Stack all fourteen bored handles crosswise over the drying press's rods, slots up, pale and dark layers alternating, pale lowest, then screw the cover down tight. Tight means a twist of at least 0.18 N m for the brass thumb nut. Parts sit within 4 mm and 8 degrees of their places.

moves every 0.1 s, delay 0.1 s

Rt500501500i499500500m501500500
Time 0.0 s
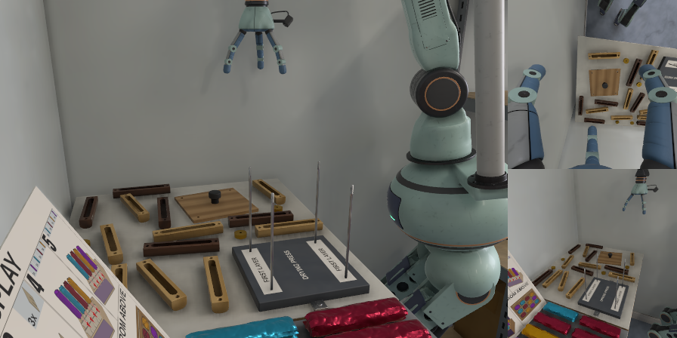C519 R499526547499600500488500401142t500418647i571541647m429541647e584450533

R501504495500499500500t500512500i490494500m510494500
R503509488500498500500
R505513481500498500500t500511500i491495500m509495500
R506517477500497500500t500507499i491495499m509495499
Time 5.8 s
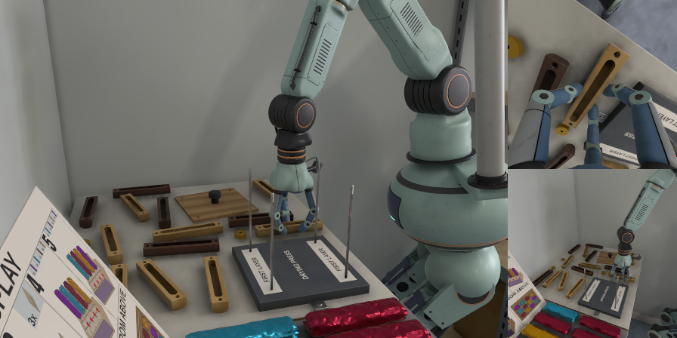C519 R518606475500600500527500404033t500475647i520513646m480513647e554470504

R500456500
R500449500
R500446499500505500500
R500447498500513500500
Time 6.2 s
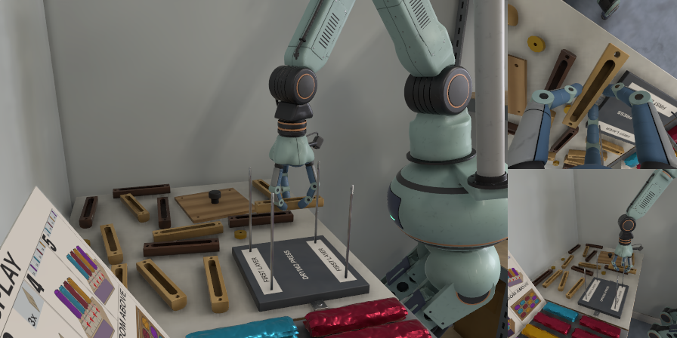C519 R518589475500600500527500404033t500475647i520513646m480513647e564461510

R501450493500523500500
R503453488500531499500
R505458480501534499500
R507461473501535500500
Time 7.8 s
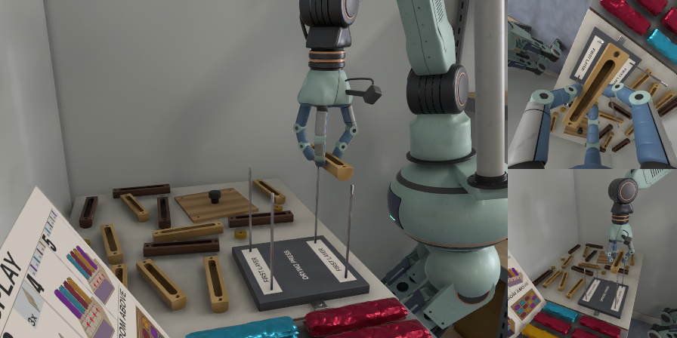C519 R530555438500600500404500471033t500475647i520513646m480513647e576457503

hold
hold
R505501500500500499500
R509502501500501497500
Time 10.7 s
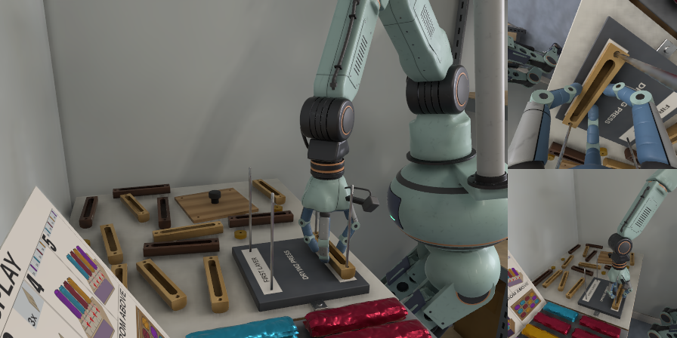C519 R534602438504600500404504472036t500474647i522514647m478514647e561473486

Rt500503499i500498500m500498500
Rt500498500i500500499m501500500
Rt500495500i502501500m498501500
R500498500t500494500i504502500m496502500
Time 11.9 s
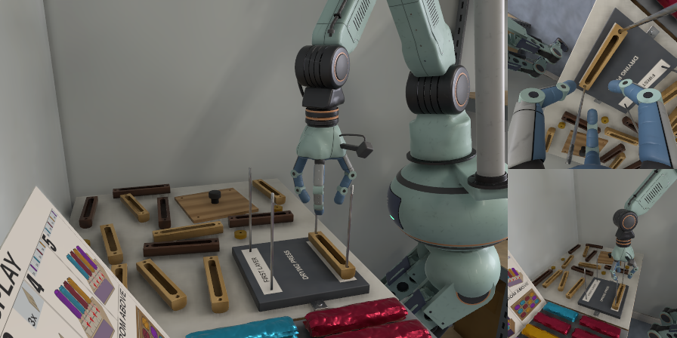C519 R530579450503600499405502469055t500464646i531518647m469518647e570460502

R486507553501498500500
R485509553501498501500
R485510553500498501500
R486510552500498501500
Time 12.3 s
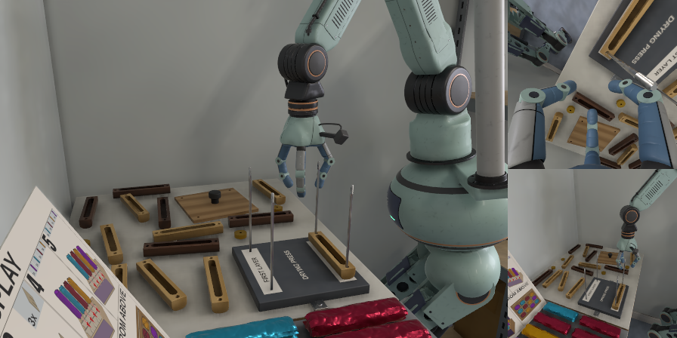C519 R523581473502600500406502466055t500465646i531518647m469518647e570457512

R486510552501498501500
R485510552501498501500
R485511551501498501500
R485510552501498501500
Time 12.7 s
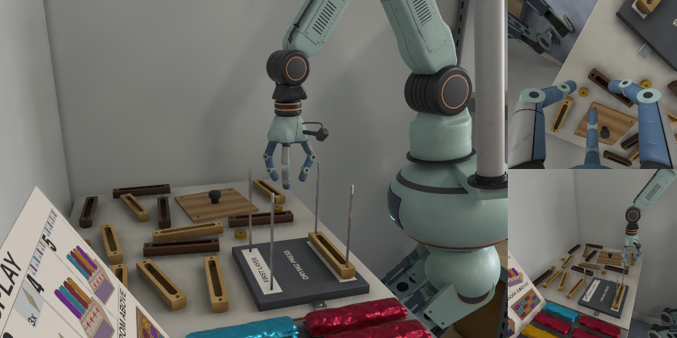C519 R517586496501600499407501463055t500465646i531518647m469518647e568457520

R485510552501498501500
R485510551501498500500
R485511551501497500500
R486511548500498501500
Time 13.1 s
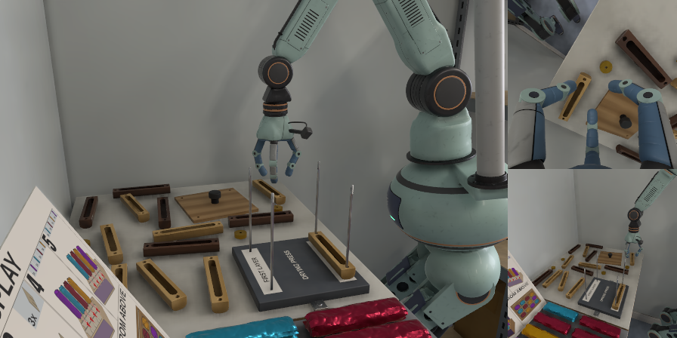C519 R510590518501600500408501460055t500465646i531518647m469518647e563459527

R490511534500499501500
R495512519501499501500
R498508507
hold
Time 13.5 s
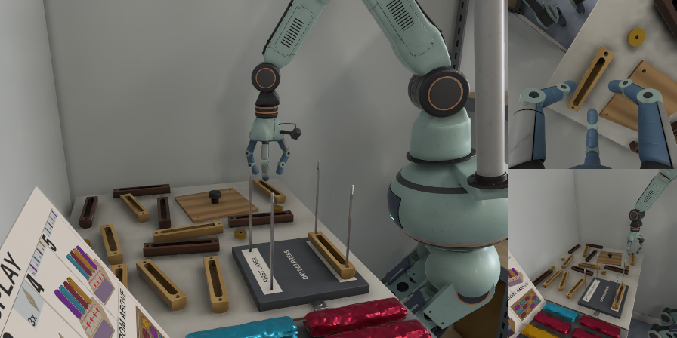C519 R506594533501600499409500458055t500465646i531518647m469518647e558463532

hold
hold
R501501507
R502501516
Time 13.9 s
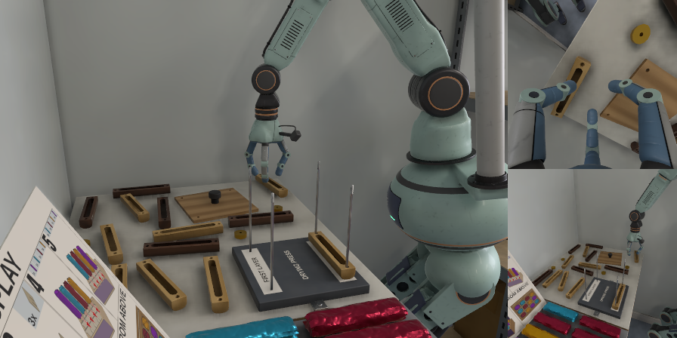C519 R505595534500600500409500458055t500465646i531518647m469518647e557463533

R503501522
R503500525500499500500
R503500521
R502501514
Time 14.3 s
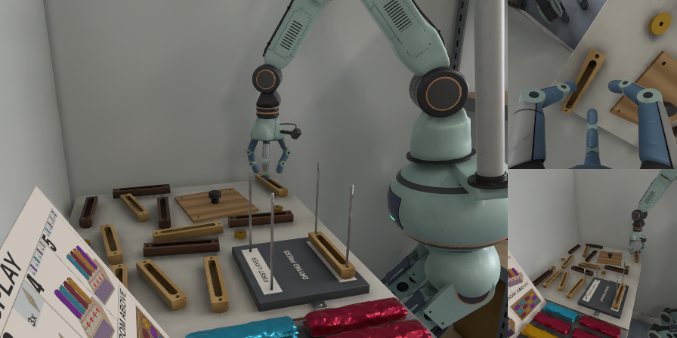C519 R506596543500600500410500457055t500465646i531518647m469518647e557463536

R501501506
hold
hold
R500507500
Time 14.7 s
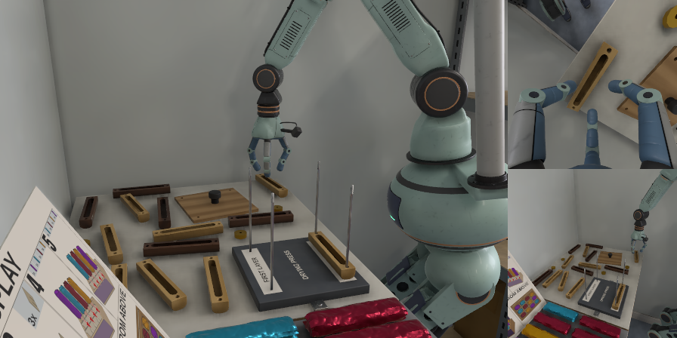C519 R507596547500600500410500457055t500465646i531518647m469518647e557464538

R500515500
R500519500
R500519500
R500515501
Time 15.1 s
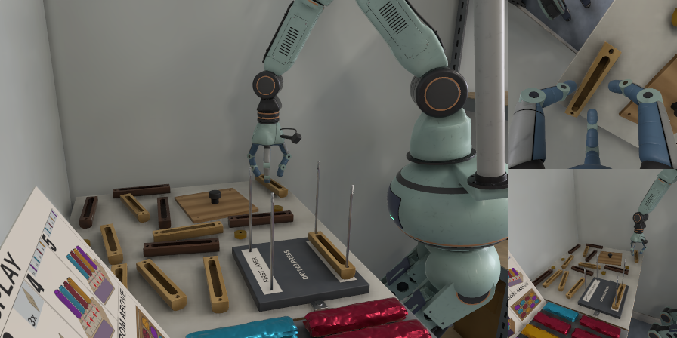C519 R507600547500600500410500457055t500465646i531518647m469518647e554466538

R500511501
R500505500
hold
R500500500
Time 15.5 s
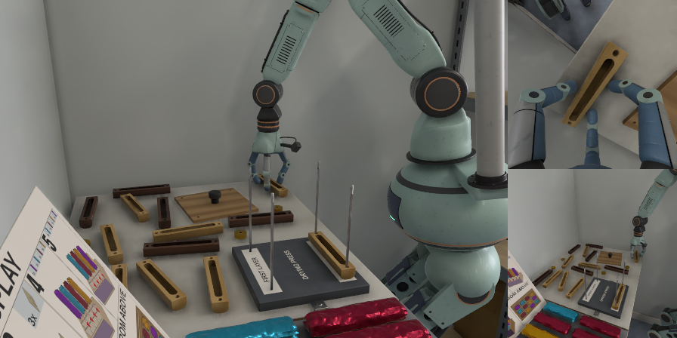C519 R506606547500600500410500457055t500465646i531518647m469518647e551469539

hold
Rt500510500i491495500m508495500
Rt500513500i491494500m510494500
Rt500511500m509495500
Rt500507500
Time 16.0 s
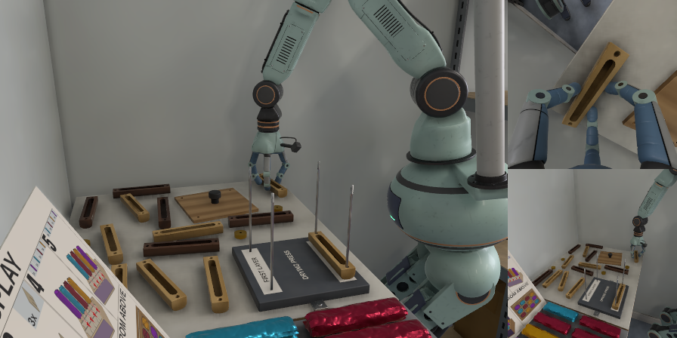C519 R506606547500600500410500457042t500472647i526515647m474515647e551469539

Rt500509499i495496499m505496499
Rt500512497i493494498m506494498
Rt500514496i491493498m507492497
Rt500515494i491490497m507490496
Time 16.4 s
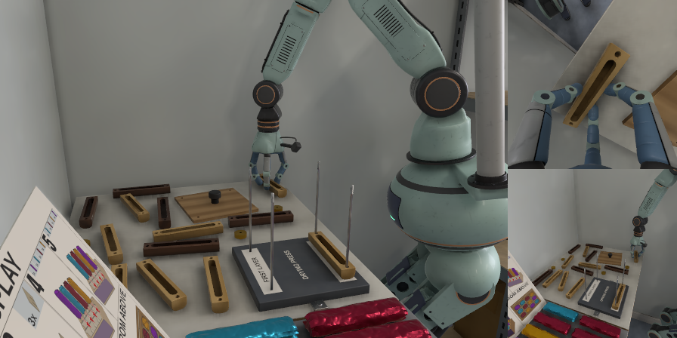C519 R506606547500600500410500457035t500475648i522515647m478515647e551469539

Rt500516492i492488496m507488495
Rt500517491i494486495m507486494
hold
hold
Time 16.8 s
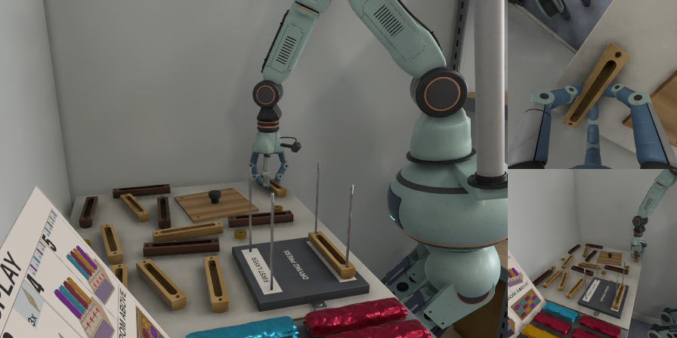C519 R506606547500600500410500457033t500475647i519514647m479514646e551469539

hold
R500486500
R499472497
R498466483t500503500i503499500m498499501
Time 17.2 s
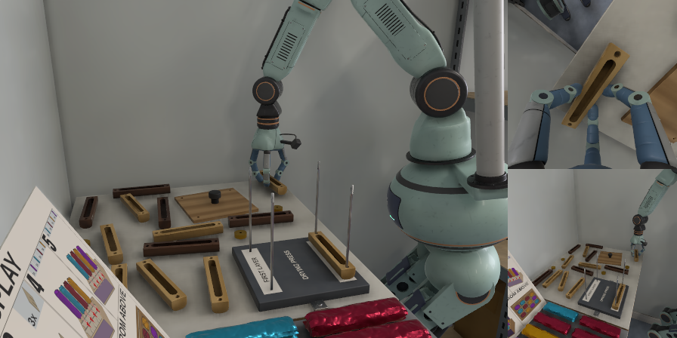C519 R506602547500600500410500457032t500475647i519513647m480513646e552468539

R497467467500501500500t500506499i505498499
R495470455500502499500t500508498i506497499m497498502
R495475451500502499500t500512497i506495499m497496502
R494477450500502500500t500514495i504493499m497494500
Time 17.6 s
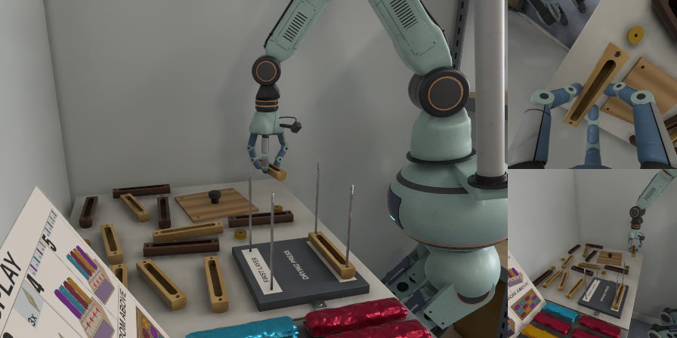C519 R505589532500600501409500458036t500475648i523514646m478515648e561461532

R494477449t500515494i502492500m498491499
R495477449499502500500
R495478449499502500500
R494478449499502500500
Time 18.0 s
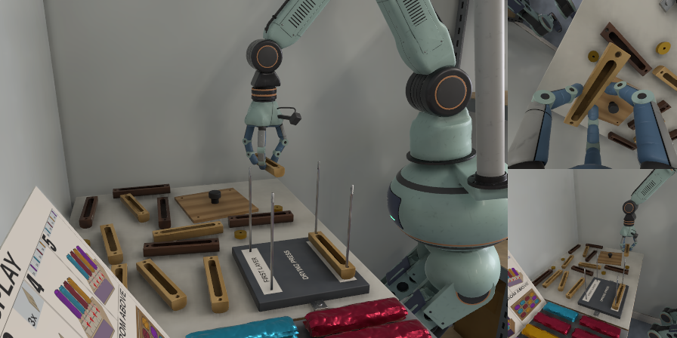C519 R504579510500600501408500461037t500476648i524515647m477515648e566458525

R494477449499502500500
R494477449499502500500t500502499i496497499m502496498
R495478451500502500500t500503498i493495499m503494497
R495478450t500504497i491493498m502493496
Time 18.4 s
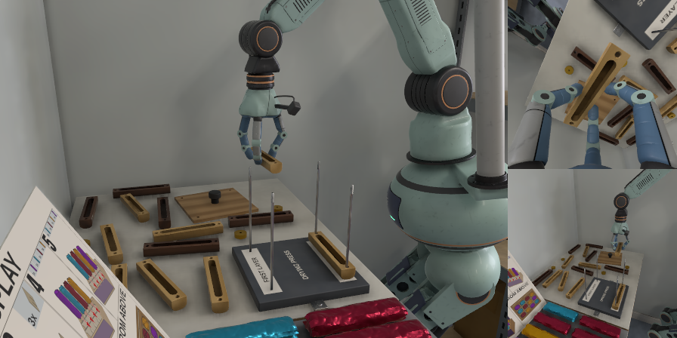C519 R502570490500600500407500464037t500475648i524515647m478515648e567458519

R494478450499502500500t500508496i491491497m502491496
R494478450t500512494i492491496m502491496
R495478450499502500500t500516494i495491497m503492498
R495478450500502500500
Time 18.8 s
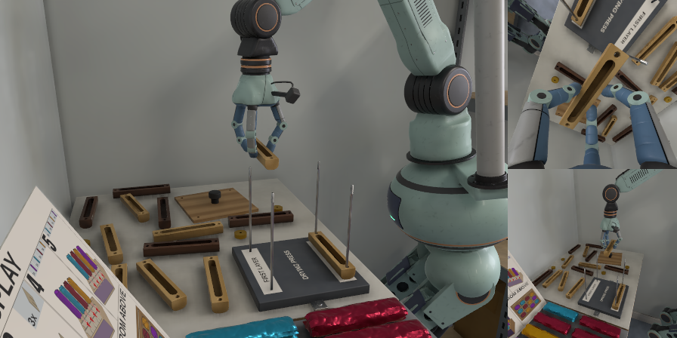C519 R500560468500600500406500466034t500473647i518513647m478511645e566460511

R494478450
R494478448499502500500
R495482450499502500500
R495494451500502500500
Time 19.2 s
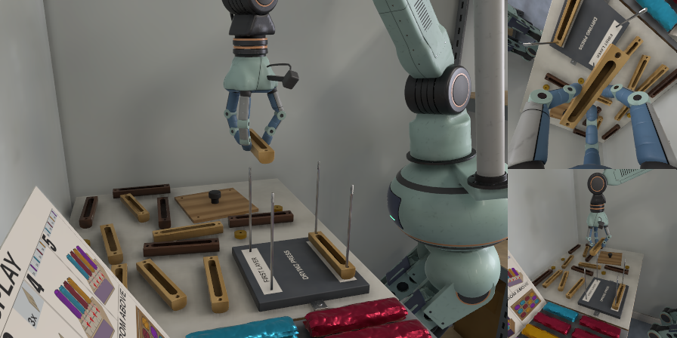C519 R498549443500600500405500470033t500474647i518513647m477512646e562465500

R495508455
R497518471499501500500
R499520489499501500500
R500513499
